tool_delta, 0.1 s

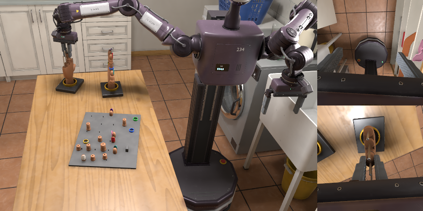R -426 758 1446, 0 100 0, -98 0 18, 16. L 474 645 888, 0 100 0, -100 0 -9, 110. Base. Camera 1829, 3 59 81, 100 -6 0

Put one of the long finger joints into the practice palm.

R500500501500500500512 L500500500500500500500 B500500500
